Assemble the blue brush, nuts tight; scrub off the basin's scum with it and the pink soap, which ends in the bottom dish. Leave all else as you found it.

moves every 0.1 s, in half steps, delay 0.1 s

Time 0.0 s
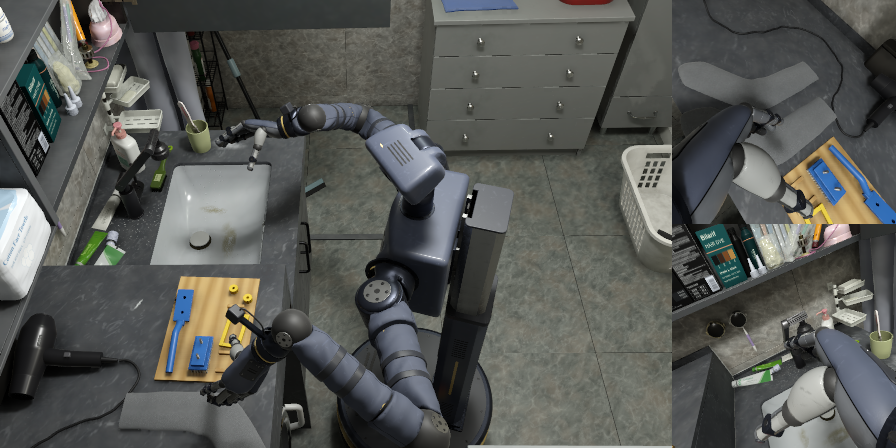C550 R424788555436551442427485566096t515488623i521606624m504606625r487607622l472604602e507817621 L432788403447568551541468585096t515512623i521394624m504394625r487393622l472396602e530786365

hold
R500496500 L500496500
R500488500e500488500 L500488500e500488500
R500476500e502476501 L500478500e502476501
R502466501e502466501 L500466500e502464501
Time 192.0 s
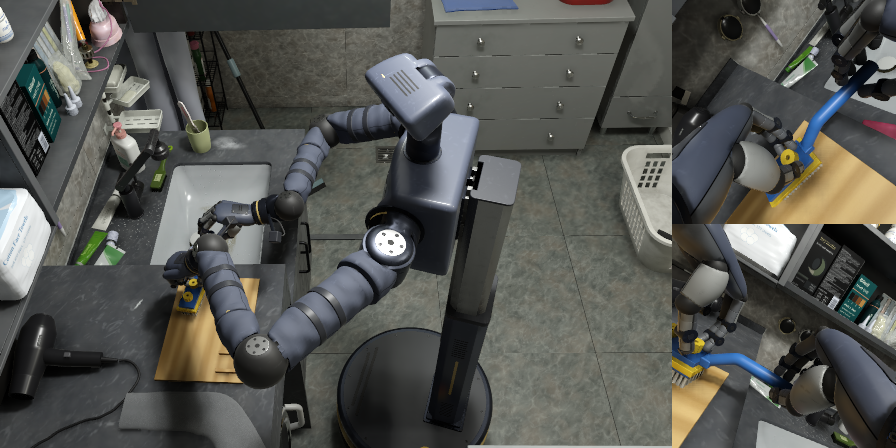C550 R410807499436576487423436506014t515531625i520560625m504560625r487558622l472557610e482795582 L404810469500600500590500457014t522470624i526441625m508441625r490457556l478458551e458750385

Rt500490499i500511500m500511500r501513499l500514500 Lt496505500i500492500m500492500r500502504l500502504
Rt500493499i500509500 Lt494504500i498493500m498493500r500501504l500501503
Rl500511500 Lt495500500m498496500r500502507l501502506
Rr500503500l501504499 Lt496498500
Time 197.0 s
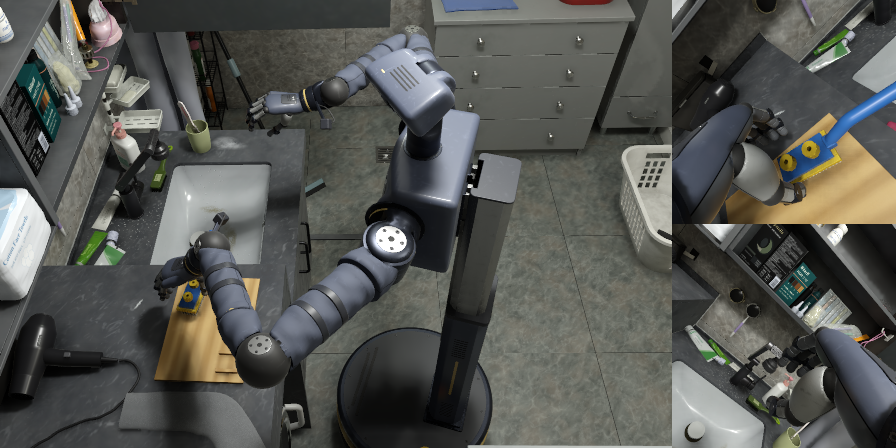C550 R441782572441581502420442487040t515519624i521574625m504574625r488575622l473577609e543762634 L403807462500600500598500480066t515493625i521413625m504411625r488412622l473411609e460748384

L499526502t500494500i500505500m500504500
L499528502t500505500i500498500m500502500
L500528500m500501500
L501522498
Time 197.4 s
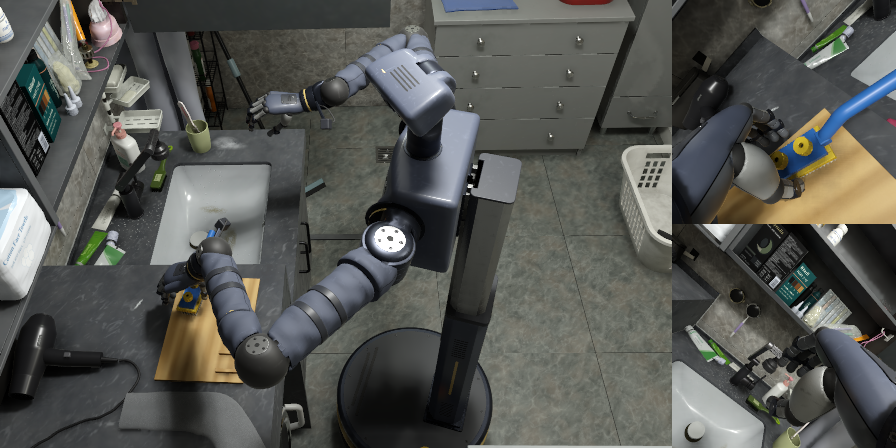C550 R441782572441581502420442487040t515519624i521574625m504574625r488575622l473577609e543762634 L402812463500600500598500480057t515488625i521417625m504414625r488413622l473411609e459749384

hold
hold
hold
Lt500496500i500505500m500505500r500505500l500503500
hold
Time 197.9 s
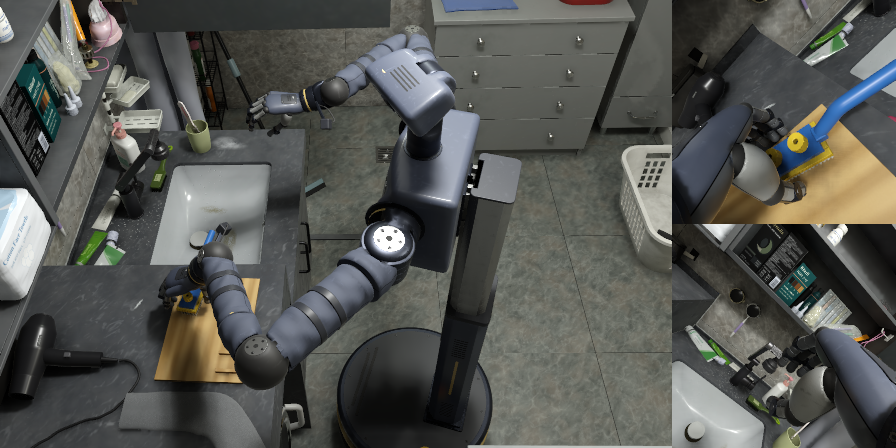C550 R441782572441581502420442487040t515519624i521574625m504574625r488575622l473577609e543762634 L403815462500600500598500480063t515492625i521414625m504414625r488413622l473411609e459750385

Li500505500m500505500r500505500l500503500
Lt500497500i500505500m500505500r500505500l500504500
Lt500496500i500505500m500505500r500505500l500504500
Li500505500m500505500r500505500l500504500
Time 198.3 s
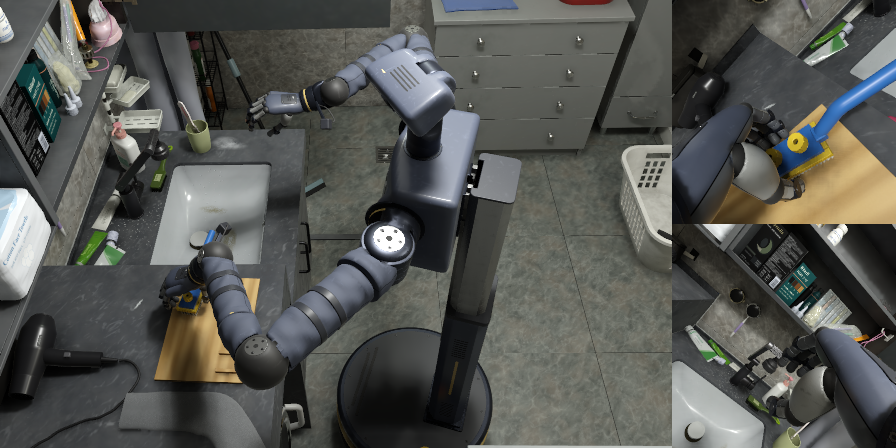C550 R441782572441581502420442487040t515519624i521574625m504574625r488575622l473577609e543762634 L403815462500600500598500480054t515488625i521419625m504420625r488419622l473415609e459750384

Lt500496500i500505500m500505500r500505500l500503500
Lt500496500i500505500m500505500r500505500l500504500
Lt500500499i500505500m500501500r500505500l500504500
Lt500493499i500503499m500501499r500502500l500508500
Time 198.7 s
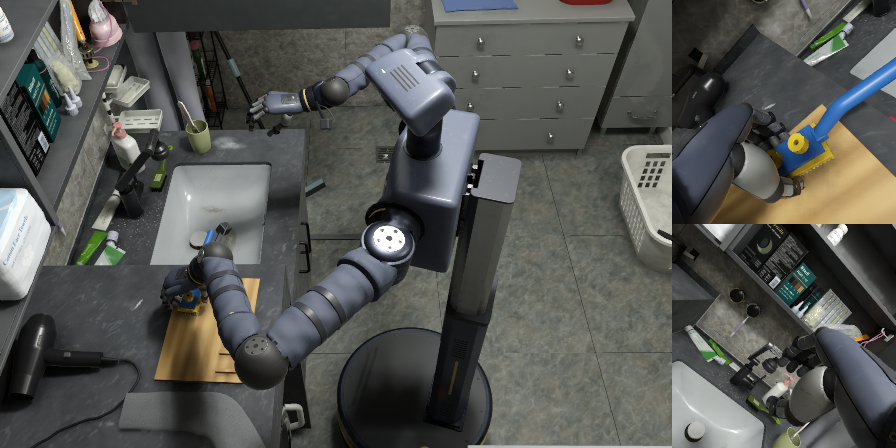C550 R441782572441581502420442487040t515519624i521574625m504574625r488575622l473577609e543762634 L402815462500600500598500480046t515486625i521425626m504425626r488425622l473420609e459750384

Lt501480496i499508498m500504498r500502500
Lt502468493i499513497m500507498r500503499
Lt502467492i499515497m500508498r500504499
Li500517496m500510498r500505499l500502500
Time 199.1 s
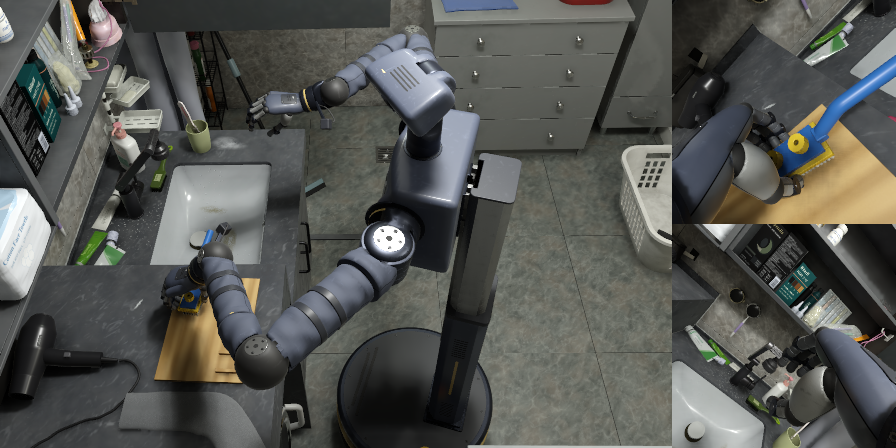C550 R441782572441581502420442487040t515519624i521574625m504574625r488575622l473577609e543762634 L403815462500600500598500480043t516484624i521426625m504426625r488426622l473428609e459750384

Li500518496
Lt501469492
Lt500469491
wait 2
L498500499
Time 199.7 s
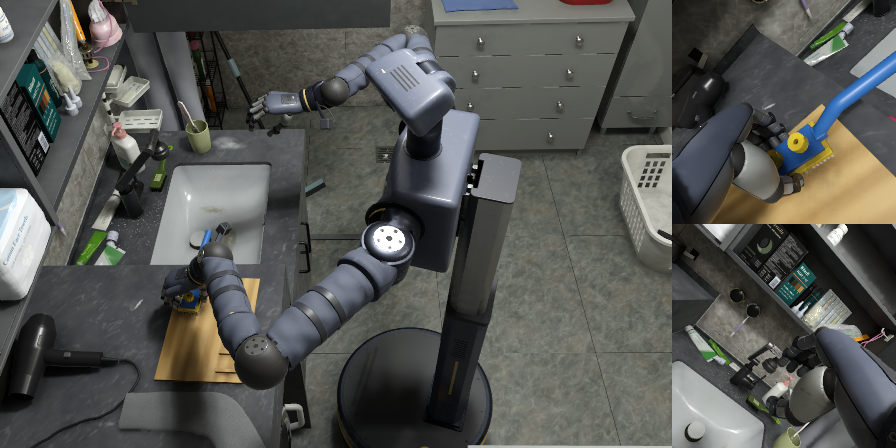C550 R441782572441581502420442487040t515519624i521574625m504574625r488575622l473577609e543762634 L402815462500600500598500480042t516483624i521426625m504426625r487427622l473430609e459750384

hold
hold
hold
L500484500
L500464500t499469491
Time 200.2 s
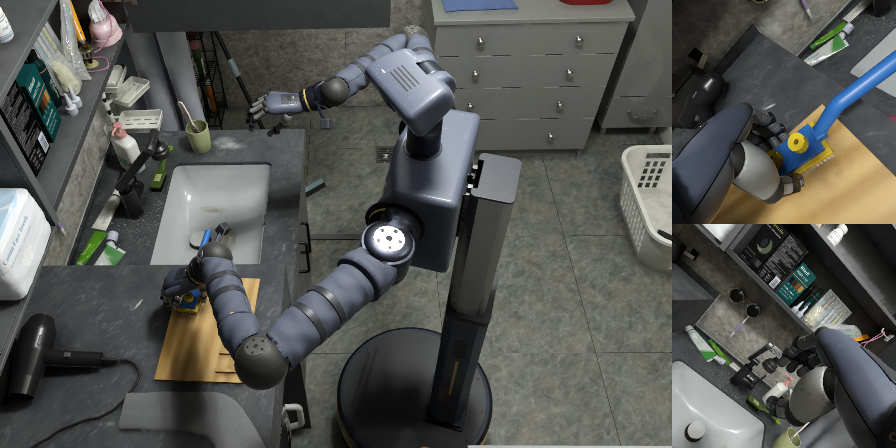C550 R441782572441581502420442487040t515519624i521574625m504574625r488575622l473577609e543762634 L402815462500600500598500480042t516483624i521426625m504426625r487427622l473430609e459750385

L501446504
L506434508499500502500e501474503
L515426524501500509500
L523424542501496515500
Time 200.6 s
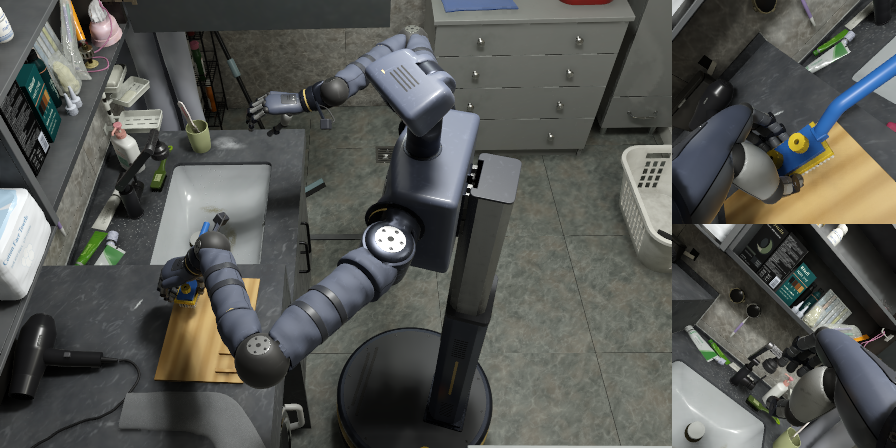C550 R440783572441581502420442487040t515519624i521574625m504574625r488575622l473577609e543762634 L403805463500600500598500480042t516483624i521426625m504426625r487426622l473430609e459747384

L534424561502494520500
L542422574502494524500
L546420582503492527500e456454559
L546420582503492527500e455444575
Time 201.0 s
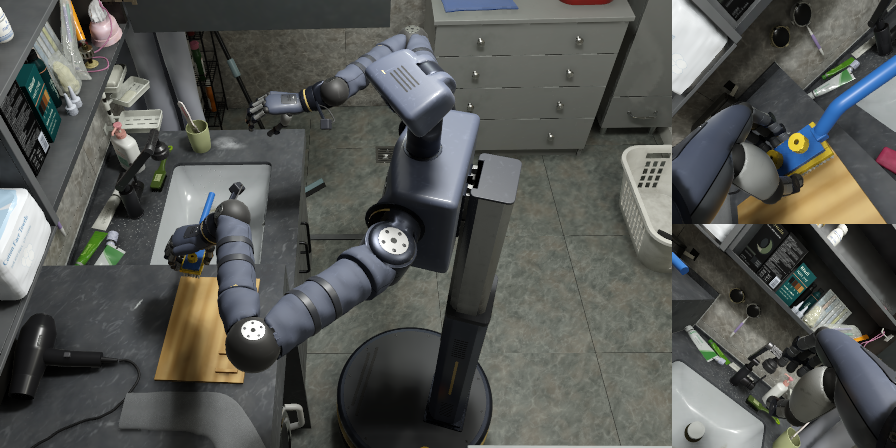C550 R441782572441581502420442487040t515519624i521574625m504574625r488575622l473577609e543762634 L409789475485599501598515484042t515483624i521426625m504426625r487426622l473430609e455741390

L546420582503492527500e456440590
L544422579503492527500e460440596
L541428576504494525500e471440600
L539434569503494522500
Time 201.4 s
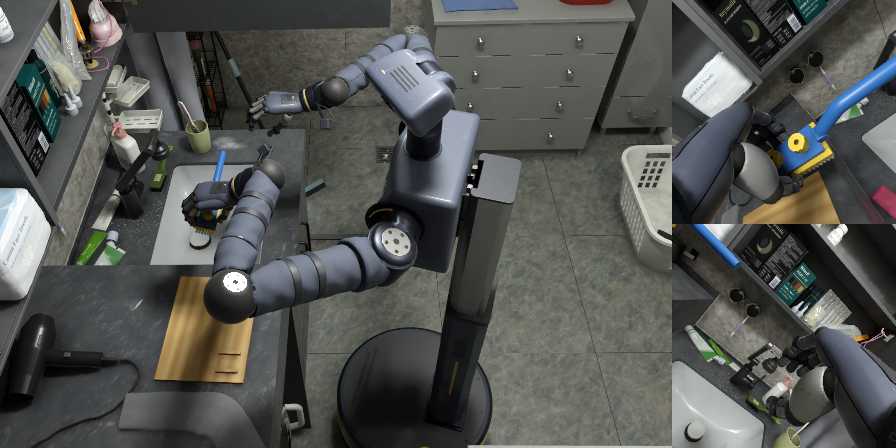C550 R441782572441581502420442487040t515519624i521574625m504574625r488575622l473577609e543762634 L418771492465594503593535491042t515483624i521426625m504426625r487426622l473430609e445729408

L531450551501494515500
L520466533500496511500t499469492m501510497e501462551
L508484513e505474521
Le503490503
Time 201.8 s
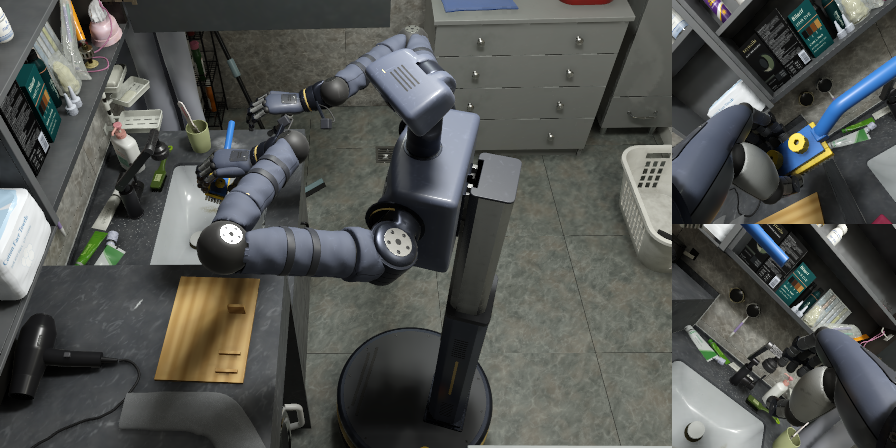C550 R441783572441581502420442487040t515519624i521574625m504574625r488575622l473577609e543762634 L424760504454589502588547495042t515483624i521426625m504426625r487426622l473430609e443719425

L499500497
hold
hold
hold
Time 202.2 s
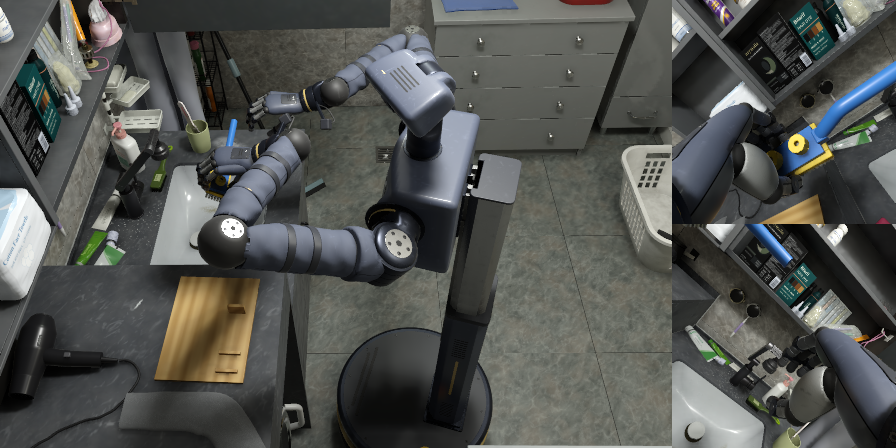C550 R440782572441581502420442487040t515519624i521574625m504574625r488575622l473577609e543762634 L424760504453588502588547495042t514484624i521427625m504426625r487426622l473430609e444717426

hold
hold
hold
Lt501468491 B500500499
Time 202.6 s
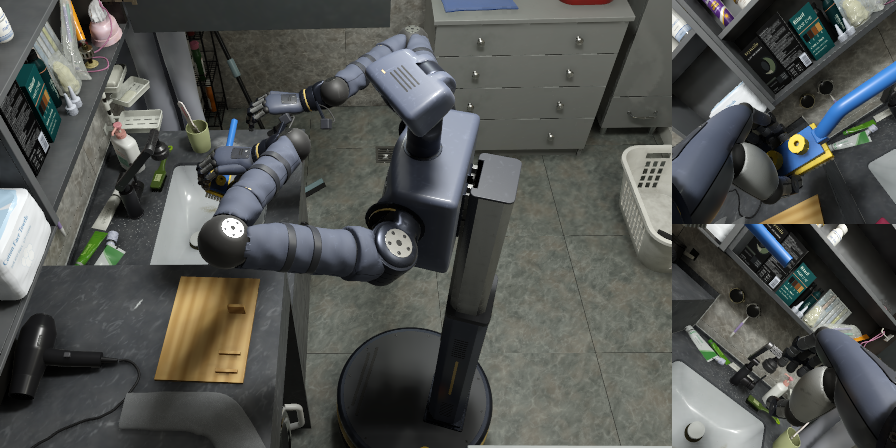C550 R441782572441581502420442487040t515519624i521574625m504574625r488575622l473577609e543762634 L424760504453588502588547495042t514484624i521427625m504426625r487426622l473430609e444718425

B500500495
B500500490
B500500484
B500500479
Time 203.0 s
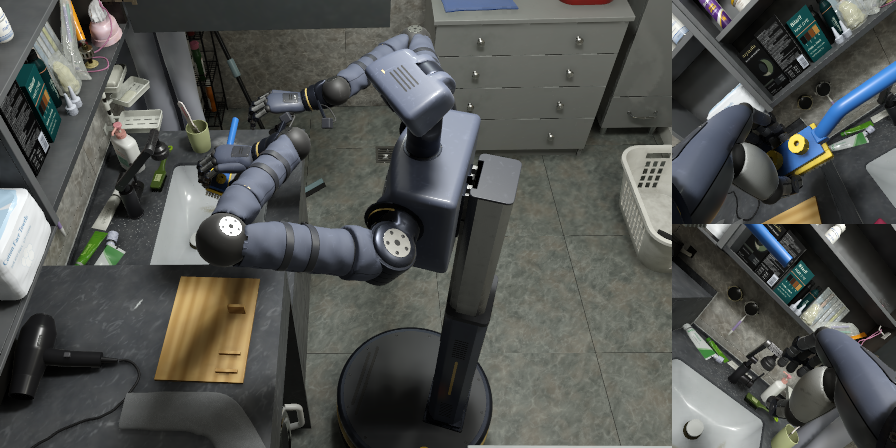C550 R442782574441581504419442488040t515519624i521574625m504574625r488575622l473577609e545762634 L424760506453588503588547493042t514484624i521427625m504426625r487426622l473430609e443718427

R502500501 L501498503 B500500475
B500500471
R502500501 B500500466
L502500501t502468491 B500500461
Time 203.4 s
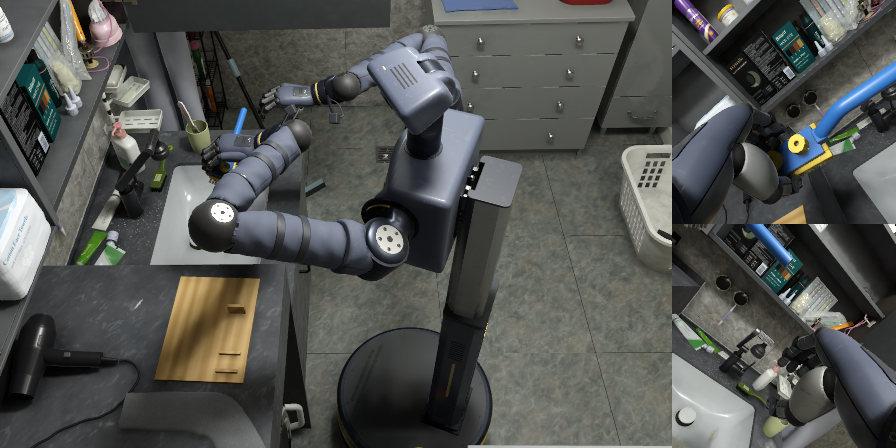C550 R449783582442581508419442495040t515519624i521574625m504574625r488575622l473577609e555762634 L425760516454588507587547486042t514484624i521427625m504426625r487426622l473430609e438717435

B500500457
B500500453
R501500503 B500500449
B500500445
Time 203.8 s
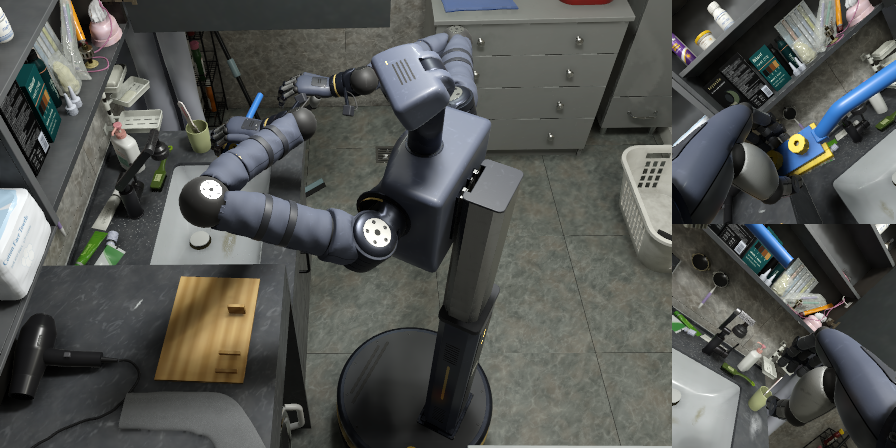C550 R461783595443581516419442506040t515519624i521574625m504574625r488575622l473577609e573762632 L430760532455588513585547475042t514484624i521427625m504426625r487426622l473430609e432718449

L502498501502502501500 B500500442
B500500438
L500498500500500500500 B500500434
B500500431
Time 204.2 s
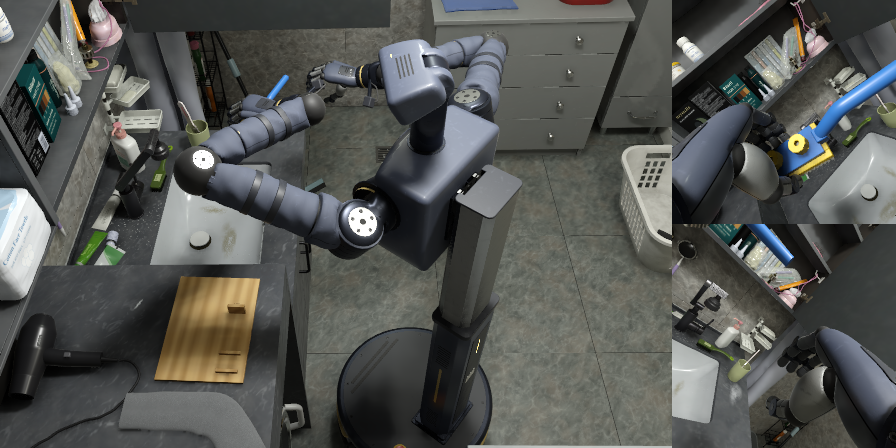C550 R481783609447581525421442520040t515519624i521574625m504574625r488575622l473577609e597762626 L439760553458588522578547460042t514484624i521427625m504426625r487426622l473430609e426718470

L502500501 B500500428
B500500426
R503498499 B499500423
B499500421
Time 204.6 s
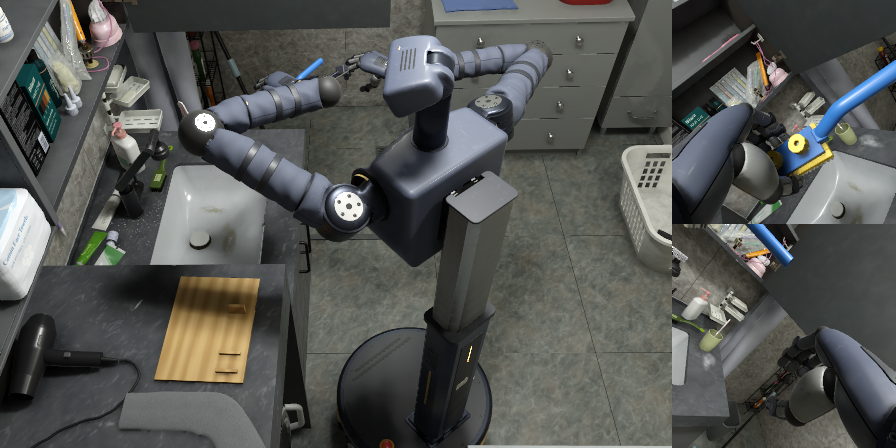C550 R507783621454581536427442536040t515519624i521574625m504574625r488575622l473577609e624762613 L454760576464588530568547444042t514484624i521427625m504426625r487426622l473430609e424718497

B500500418
Lt503468491 B500500417
B500500415
B500500414
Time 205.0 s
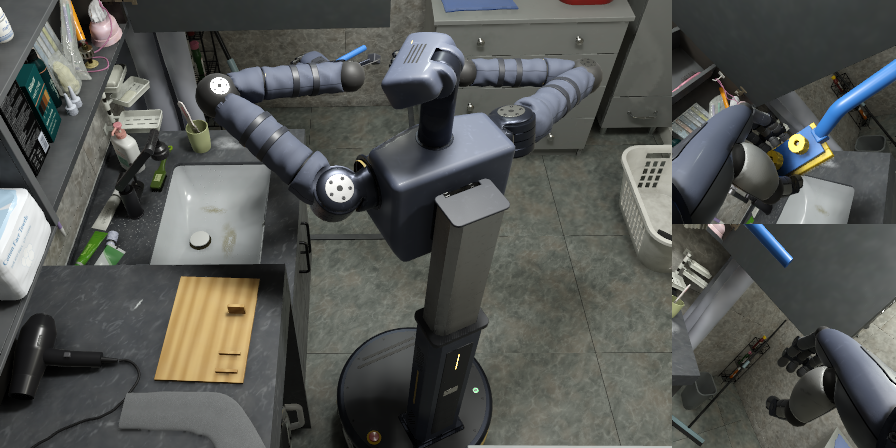C550 R540782627464581546438442553040t515519624i521574625m504574625r488575622l473577609e651762591 L477760596472588538553547429042t515483624i521427625m504426625r487426622l473430609e428718526

R501500498 B500500412
B500500412
B500500411
L501498498 B500500411
